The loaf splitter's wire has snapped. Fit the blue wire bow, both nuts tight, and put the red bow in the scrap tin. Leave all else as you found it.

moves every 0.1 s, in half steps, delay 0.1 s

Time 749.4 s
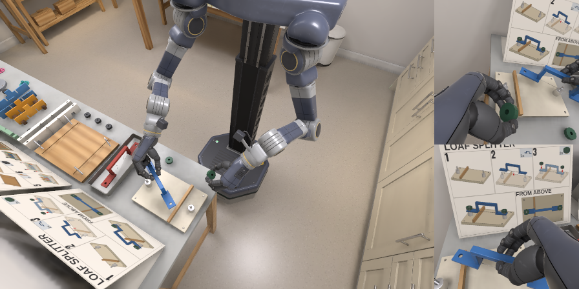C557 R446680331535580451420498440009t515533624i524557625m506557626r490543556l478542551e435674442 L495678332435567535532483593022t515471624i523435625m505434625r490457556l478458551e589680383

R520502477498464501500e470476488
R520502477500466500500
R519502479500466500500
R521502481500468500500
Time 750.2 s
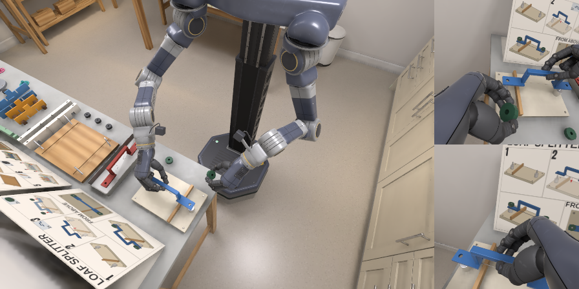C557 R453681323551580469450498413009t515533624i524557625m506557626r490543556l478542551e426665436 L495678332435567535532483593022t515471624i523435625m505434625r490457556l478458551e589680383

hold
R502506503498500501500
R502512503
R500514503501500502500
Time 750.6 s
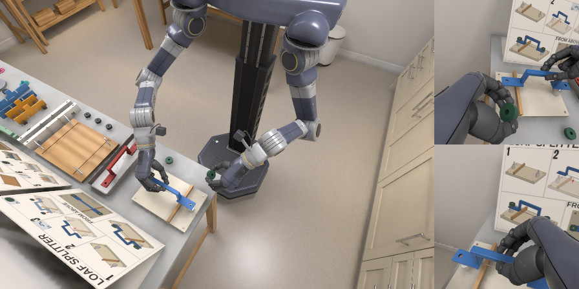C557 R453682323550580468450497413009t515533624i524557625m506557626r490543556l478542551e427666437 L495678332435567535532483593022t515471624i523435625m505434625r490457556l478458551e589680383

R500514503
hold
hold
R501498502
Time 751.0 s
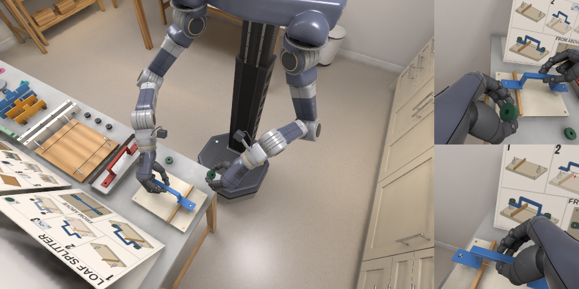C557 R453685323550581469450498413009t515533624i524557625m506557626r490543556l478542551e428667437 L495678332435567535532483593022t515471624i523435625m505434625r490457556l478458551e589680383

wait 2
R500506503
R500514503t501513495i498493497m500492496e500500503
R501516502t500505499i499498499m500497499e500500503
R501514502t500499500i500501500m500501500
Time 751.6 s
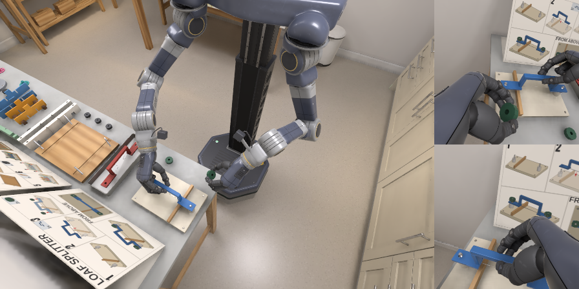C557 R453687323550581469450498413009t515532624i524557625m506556626r490543556l478542551e428667438 L495678332435567535532483593022t515471624i523435625m505434625r490457556l478458551e589680383

R501508502t500498500i501503500m500503500
Rt500498500i501504500m500504500
Rt500497500i500504500m500504500
Rt500491500i500510500m500511500r500498504l500499502
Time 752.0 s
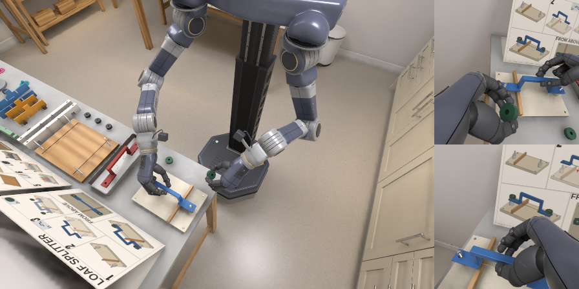C557 R453688323550581469450498413016t515530624i525560625m506560626r490543556l478542551e428667438 L495678332435567535532483593022t515471624i523435625m505434625r490457556l478458551e589680383

Rt500494500r500499504l501498505
Rr500498507l500499503
Ri499502500r500500504
R500496503t500497500i499504500m500503500r500501503l501498503
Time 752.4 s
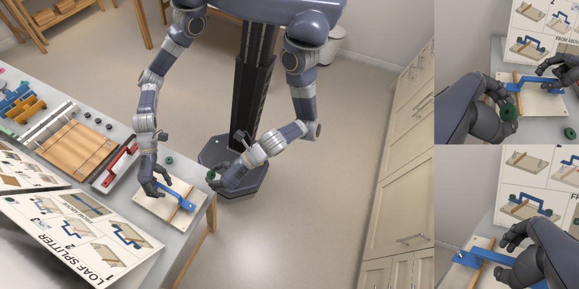C557 R453688323550581469450498413031t515523624i524569625m506570626r490541562l478540555e428667438 L495678332435567535532483593022t515471624i523435625m505434625r490457556l478458551e589680383

R497480505t500496500i500505500m500504500r500500502l501498503
R492464509i500504500r500500502l501499503
R489454519500494503500
R488456530501490507500r500499501
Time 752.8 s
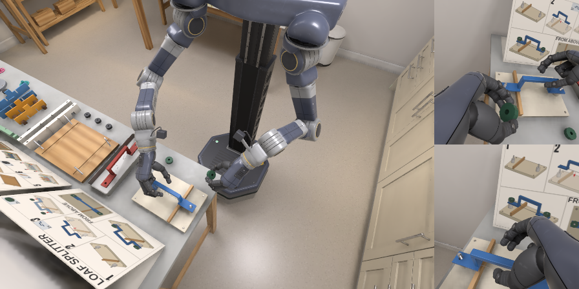C557 R452682325550581470452497413039t515520624i524574625m506574626r490541565l479538558e426666438 L495678332435567535532483593022t515471624i523435625m505434625r490457556l478458551e589680383

R491474537503484513500r500499501l500501501
R499492544504478518500e479488522
R501498550502474519500e480490529
R501500556502472522500e482490532
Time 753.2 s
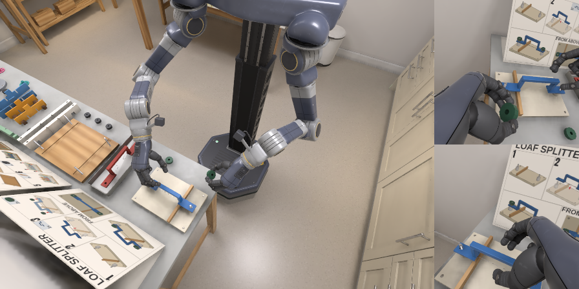C557 R450679333544587477463494407040t515519624i524574625m506574626r490540566l479539559e422663443 L495678332435567535532483593022t515471624i523435625m505434625r490457556l478458551e589680383

R500502558503470523500
R502502557505470522500
R502506554505470522500
R500512551503470523500
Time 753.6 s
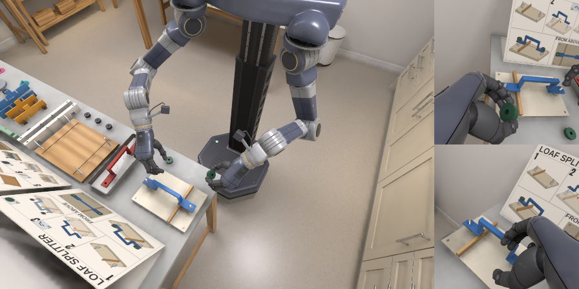C557 R450680346533594488486492401040t515519624i524574625m506574626r490540566l479539559e419662451 L494678332435567535532483593022t515471624i523435625m505434625r490457556l478458551e589680383

R500522548503472523500
R502532544505472522500
R503544539503470520500
R499552534502470522500e497498522
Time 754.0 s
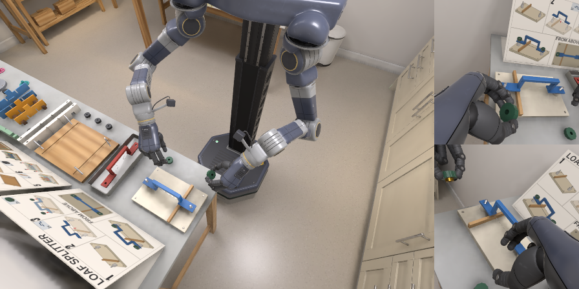C557 R449686356518598496510494401040t515519624i524574625m506574626r490540566l479539559e418662457 L494678332435567535532483593022t515471624i523435625m505434625r490457556l478458551e589680383

R499554531503472523500
R500552528503476520500
R502540522501482514500
R501526514502488509500
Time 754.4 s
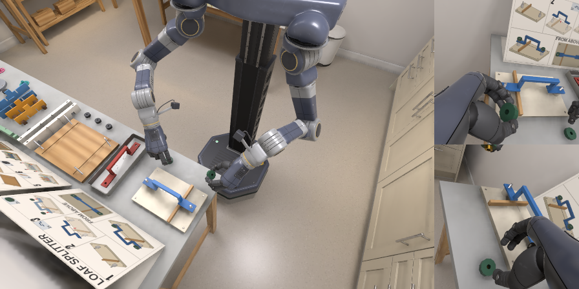C557 R449699363501600499531499405040t515519624i524574625m506574626r490540566l479539559e419662461 L494678332435567535532483593022t515471624i523435625m505434625r490457556l478458551e589680383

R502512509501492504500
hold
hold
hold
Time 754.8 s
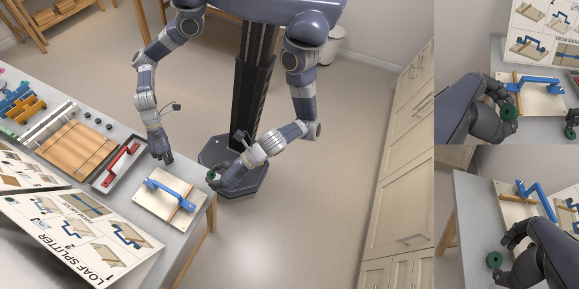C557 R449700364500600500535500406040t515519624i524574625m506574626r490540566l479539559e419662462 L494678332435567535532483593022t515471624i523435625m505434625r490457556l478458551e589680383

R500508500500502500500
R502520499
R503526500
R501528502t500505500i500496500m500495499
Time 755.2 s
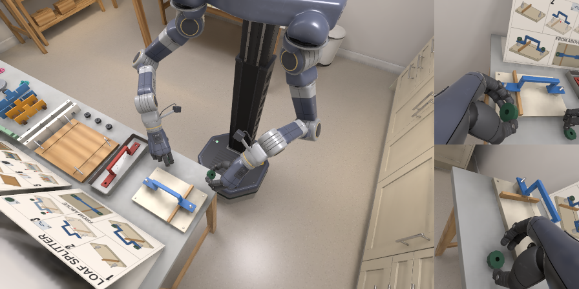C557 R449704364500600500534500406040t515519624i524574625m506574626r490540566l479539559e420664462 L494678332435567535532483593022t515471624i523435625m505434625r490457556l478458551e589680383

R501526502i500490500m500494499
R501520502t500505500m500494500
R501510502t500505500i500495500m500495500
Rt500501500i500499500m500495500
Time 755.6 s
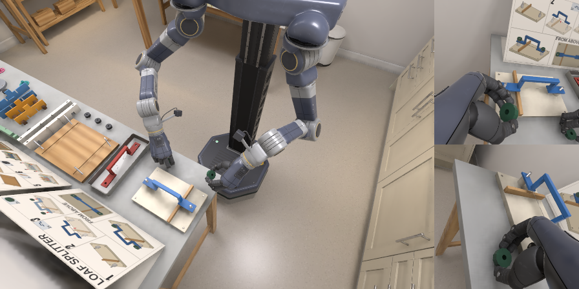C557 R449709364500600500534500406027t515524625i524566625m506567625r490540566l479539559e422665463 L494678332435567535532483593022t515471624i523435625m505434625r490457556l478458551e589680383

Rt501509498i499495499m500497499r500500499
R501500502t502520494i499490497m500493497r500500497l500500497
R501498502l501500497
R501490502i499490497r500500497
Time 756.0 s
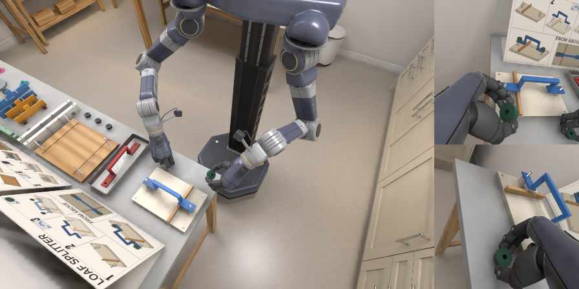C557 R449709364500600500534500406023t515527624i524565625m506565625r490540563l479539557e422665463 L494678332435567535532483593022t515471624i523435625m505434625r490457556l478458551e589680383

R501480502t502519495i498488497m499492497r500500497l501501498
R501466502l501501498e484484492
R501458502r500500497l500500498
R500464503l500500498
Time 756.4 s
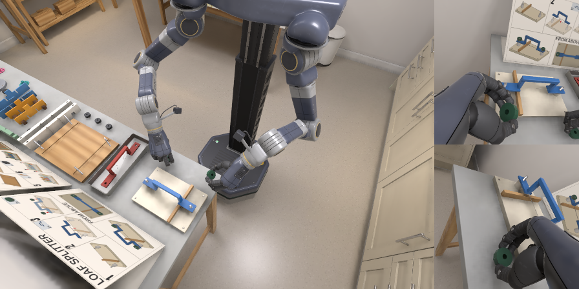C557 R449702364499600500534500406023t515527624i524565626m506565625r490540560l479540555e419663462 L494678332435567535532483593022t515471624i523435625m505434625r490457556l478458551e589680383

R501474502i498488496r500501497l500500498
R501486502
Rr500501498l500501498
hold
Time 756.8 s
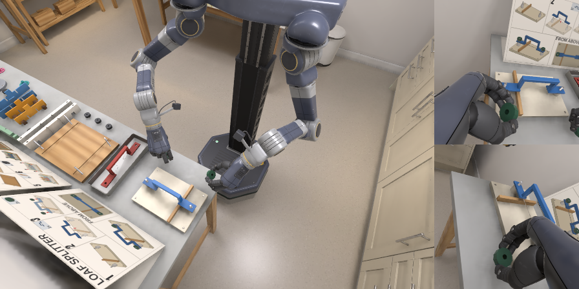C557 R449699364500600500534500406023t514527624i524565625m506565625r490541557l478541552e418662461 L494678332435567535532483593022t515471624i523435625m505434625r490457556l478458551e589680383

hold
R499496498r500501499l500501499 L498500497499498496500t500475492
R497492492 L492502493497496490500
R493488488 L486504488495492481500e502478448
R489484483 L481504482493488475500
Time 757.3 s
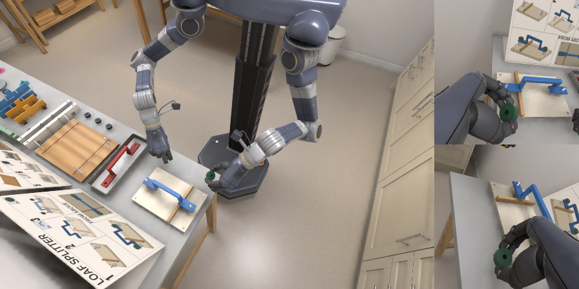C557 R448698363500600500534500406023t514527624i524565625m506565625r490542556l478542551e417660459 L493678331438571532529483594022t513472624i523436625m505434625r490457556l478458551e589677376

R489480476 L477504477492486473500t503474491
R485478471 L476504476490486472500
R481476466 L474502477491486469500
R479478463 L474502477492486471500
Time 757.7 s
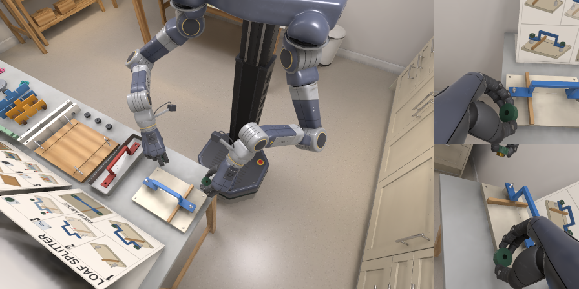C557 R445694357500600500534500406023t514527624i524565625m506565625r490542556l478542551e415657453 L488680325452585522516484597022t512472624i523436625m505434625r490457556l478458551e582669360

R476482460 L474504477490486472500t504474490i499511496
R478484459 L474504477489486470500e443454443
R478490459 L474504477491486469500e436452448
R477494457r499501500 L474506477492486471500e432456459
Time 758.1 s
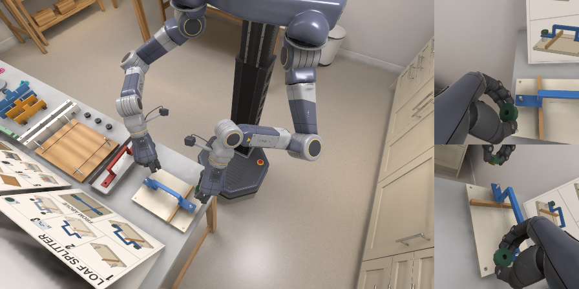C557 R439690347500600500534500406023t514527624i524565625m506565625r490542556l478542551e413653444 L483682319471595511502489599022t513472624i524436625m505434625r490457556l478458551e569659348

R479496461 L475506479492488473500
R480498465t503522493i498486496m500492497 L477508480492488473500
R485500471t503520494i498487496m500493497e499484473 L479518481493488475500t504475491i498512496m500514494
R488502479t503519494i498488496 L482528484493490478500
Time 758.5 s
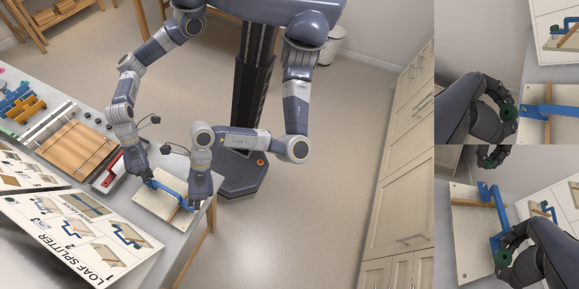C557 R434690338500600500534500406023t515527624i524565626m506565625r489543556l478542551e413649437 L478684313491600503490496599022t514472624i524436625m505434625r490457556l478458551e554652343

R493506488 L490534490494494487500
R498506494 L496532495496498495500
R502504499 L502520499
L502506503500500500500
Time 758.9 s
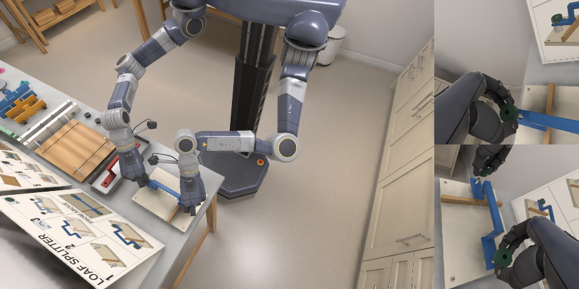C557 R432691336500600500534500406023t515527624i523565625m506564624r489543556l478542551e413649436 L476691311500600500486500599022t515472624i524436625m506434624r490457556l478458551e550652344

R501498502
L501498502
R501500502
R501504502 L498502501
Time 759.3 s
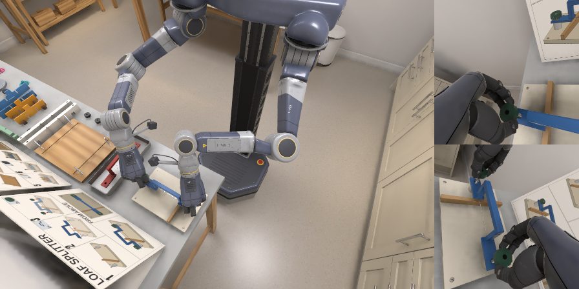C557 R432691335500600500534500406023t515527624i523565625m506564624r489543556l478542551e413649436 L476692311500600500486500599022t515472624i524436625m506434624r490457556l478458551e550652344

R501510502 L497508502
R501512502 L498512501
R502512503 L501510502
Rt502521494i498487496m500493498
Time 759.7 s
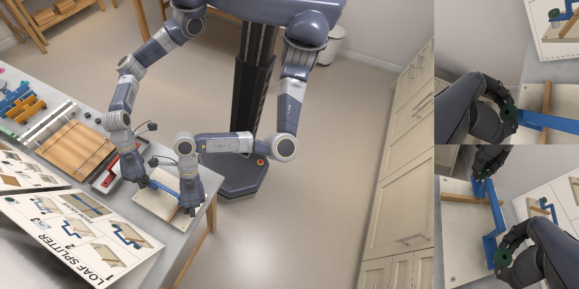C557 R432694336500600500534500406023t515527624i523565625m506564624r489543556l478542551e414650436 L475694311500600500486500599022t515472624i524436625m506434624r490457556l478458551e550653345

Rt502519494i499488496m500494498 L501500502
hold
hold
R501498502
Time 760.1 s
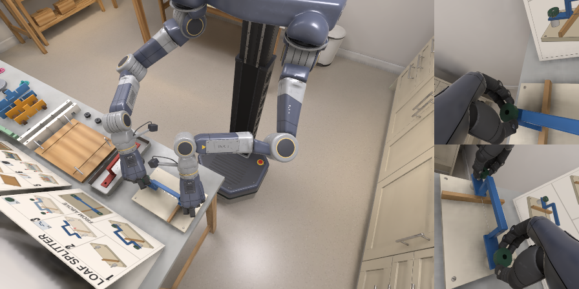C557 R432694336500600500534500406023t515527624i524565625m506565625r489543556l478542551e414650436 L475694311500600500486500599022t515472624i524436625m506434624r490457556l478458551e550653345

L501500502
R501502502 L501504502
R501506502 L503506500
R501508502 L504508502
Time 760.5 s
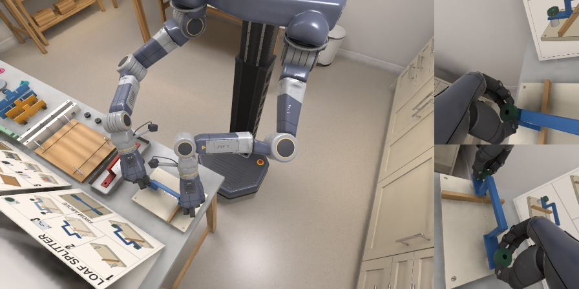C557 R432695336500600500534500406023t515527624i524565625m506565625r489543556l478542551e414651436 L475695311500600500486500599022t515472624i524436625m506434624r490457556l478458551e550653345

R503508500500506500500 L502508503500508500500
R501504502500534500500 L501504502500544500500e542500492
R501502502500562500500t503521494i497487496 L501500502500582500500
R501502502500578500500t503524493i497486496m500492498 L501498502500594500500e585498491
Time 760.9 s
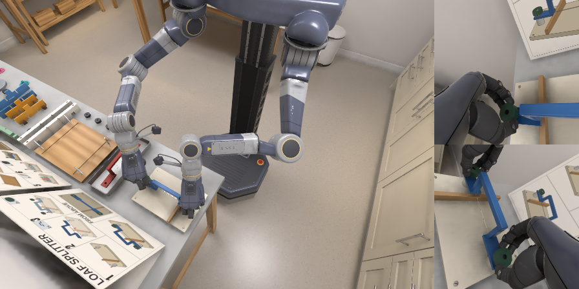C557 R432696336500600500510500401023t514527624i524564625m506564625r489543556l478542551e415653438 L475696311501600500519500598022t515472624i524435625m506434624r490457556l478458551e559654344

R501502502500584500500t503522493i498487496m500492497 L501498502500588500500t502478493i498511497m500511496
R500500500500566500500t501509498i499494499m500497499 L501498502500564503500t500491498i499504499m500505499
R502500499500536500500t501499500i500501500m500500499 L502498499500536503500t500501500i500499500m500499500
R514500486501516502500t501498500i500502500m500502500 L510498484500514500500t500502500i500498500m500498500e516490495
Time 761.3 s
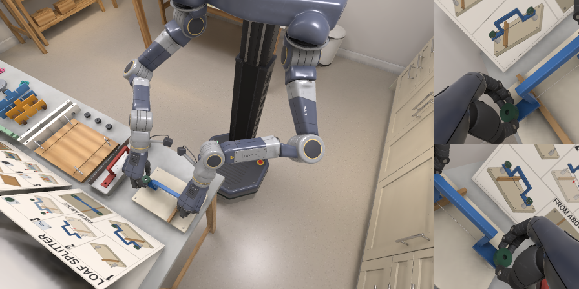C557 R432696335500600500464500407024t513525624i524564625m506565625r489543556l478542551e419656435 L475696311500600500563500578025t516473624i523434625m505434625r490457556l478458551e570653343

R530498474t501498500i500504500m500503500 L523498464500504500500t499502500i500497500m500497500e515488493
R533498490t502499500i500504500m500504500 L534498476t498502499i500497500m500496500e526498500
R520498522 L538500506t498499499i500499500m500498500e530508509
R478498543t501500500i500503500m500503500r500499504l500499501 L501500540t499502500i500499500r500502503l501501503e501510507
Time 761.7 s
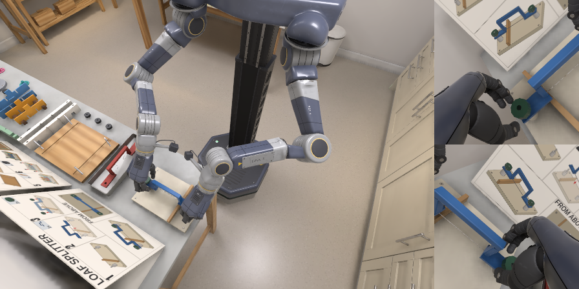C557 R437696334500600501462501408032t514522624i524569625m506569625r489543556l478542551e420657432 L481697307500600500564500576031t515477624i523431625m506430625r490457556l478458551e576653344

R434496542l501498505 L452496558i500499500m500499500r500501503l500501503e458504498
R433500515 L434498542i501500500r501503504l501502503e441494490
R464502483r500500502 L448500505i501506499m501500500r500502503l501502503
R521500465r500500502l500500502 L498500468r500501503
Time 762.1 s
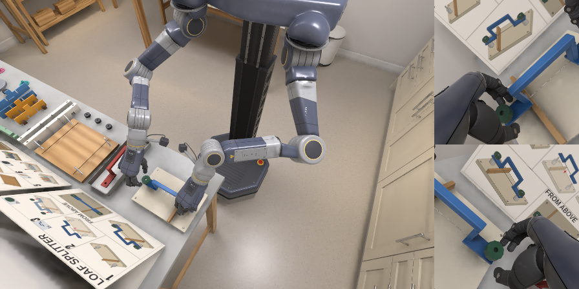C557 R427696337500600501462501407034t514522624i524571625m506571625r490542561l479540555e418656437 L471696313500600500564500577035t515478624i524429625m506428625r490460560l479461554e567652342

R568498464e516492449 L550500447r500500502
R568496489r500500502l500500502e510498474 L566498468t500499500r500500502l500500502
R539496520t506505500m500500501r500500502 L552498502i500499500r500500502
R479500542l500500502 L501500540r500500502l500500502
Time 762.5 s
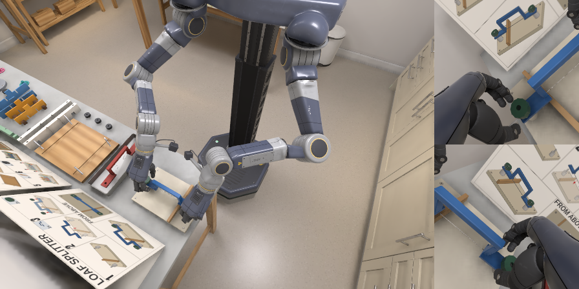C557 R438696334499600501462501407034t515522624i524571625m506571625r490542563l478540557e420656432 L482696308500600500564500577034t515478624i524429625m506429625r490460563l478461557e576654344

R431500542t501501500r500500502 L447498559r500500502e458500495
R430502515r500499501l501500501 L431498539i500501500r500500502l501500502
R462502484m500497499 L447500504i500507500m500501500
R523498464i499499500m500500499r500499501l501499501 L498498468i500502500
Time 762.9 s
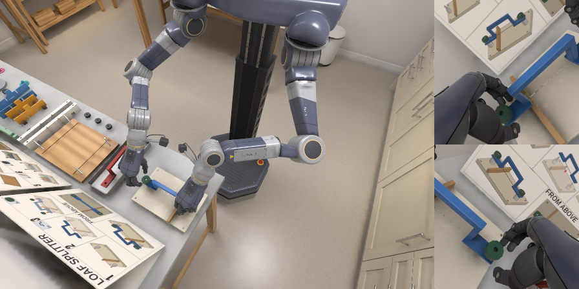C557 R426696337500600501462501407034t515522624i524571625m506571626r490541565l479540559e418656437 L471696313501600500564500577035t515478624i524428625m506428625r490460566l479462559e567653343

R570498463e517492448 L550498447
R568496489e510498474 L568498467
R537498521 L554500501t495496499
R479500542 L501500540t498498500
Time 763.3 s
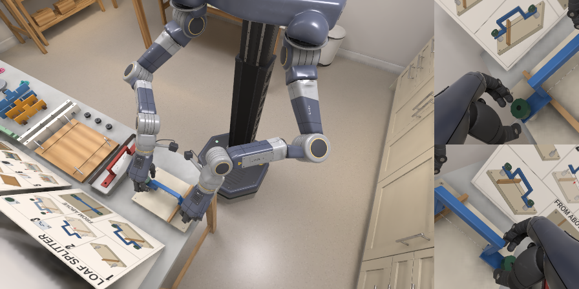C557 R438696335499600501462501407035t515522624i524571625m506571625r490541566l479539560e419656433 L482697308500600500564500577034t515478624i524429625m506429625r490460566l479461559e576654344

R431500542 L449498558e457498494
R430500515 L431498539
R464500483m500497500 L448498505
R523498464m500499500 L498498468
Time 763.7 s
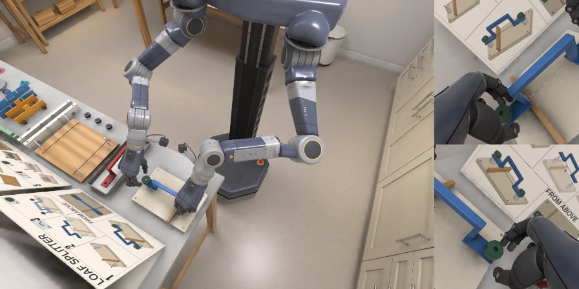C557 R426696337500600501462501407034t515522624i524572626m506571625r490541566l479539560e417656437 L471696313501600500564500577034t515478625i524429625m506428625r490460566l479461559e567653343

R568498464e516492449 L552500446
R568498489 L568498467
R539498520 L552500502
R479500542 L498502540e501506504
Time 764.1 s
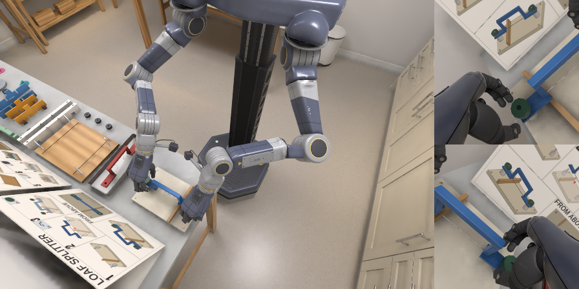C557 R437696335500600501462500407035t515522624i524572626m506572625r490541566l479539560e420656432 L482697309500600500564500577034t514478625i524429625m506429625r490460566l479461559e576654344

R429500543 L448498557e459498494
R430500515 L433498541
R464500483 L450498504t501500500
R523498464 L500498467i500501500
